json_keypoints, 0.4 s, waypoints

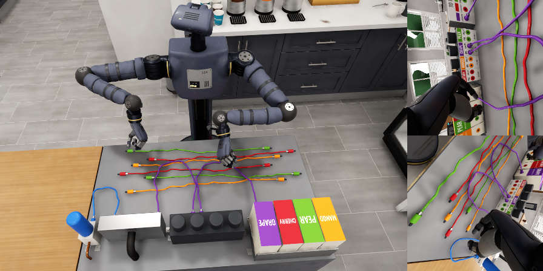R 417 -340 1027, 40 -62 -68, 38 78 -49, 6, tips 15 31 124, 16 62 125, 7 43 74, -10 40 66, -21 39 60. L 518 137 996, 34 62 -70, -82 57 10, 7, tips 15 -31 124, 15 -62 126, 6 -43 74, -10 -40 66, -22 -39 59. Base. Camera 1167 -15 2052, -62 2 -79, 5 100 -2
{"right": {"points": [369.3, -266.3, 1108.7, 411.9, -350.5, 1033.5, 421.9, -330.0, 1020.7], "thumb": [14.9, 31.5, 124.3], "index": [15.6, 62.0, 125.0], "middle": [6.7, 43.2, 74.1], "ring": [-9.7, 40.1, 66.4], "little": [-20.9, 39.3, 59.9]}, "left": {"points": [477.0, 61.8, 1080.5, 507.1, 144.2, 997.6, 528.9, 129.1, 994.8], "thumb": [14.7, -31.1, 124.3], "index": [15.3, -62.3, 125.5], "middle": [5.8, -43.2, 74.3], "ring": [-10.2, -40.3, 65.9], "little": [-21.6, -38.8, 59.3]}, "base": [0.0, 0.0, 0.000]}

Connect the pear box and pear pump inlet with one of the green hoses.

{"right": {"points": [432.6, -221.1, 1074.4, 444.0, -312.7, 996.6, 463.1, -298.0, 986.4], "thumb": [15.6, 30.9, 124.2], "index": [15.4, 61.6, 124.9], "middle": [6.6, 43.3, 74.2], "little": [-21.1, 39.5, 59.6]}, "left": {"points": [494.7, 177.3, 1062.5, 506.5, 263.9, 979.2, 531.1, 254.2, 976.8], "thumb": [14.6, -30.5, 124.3], "index": [15.0, -62.1, 125.5], "middle": [5.7, -43.2, 74.4], "ring": [-10.2, -40.4, 66.1], "little": [-21.0, -39.0, 59.1]}}
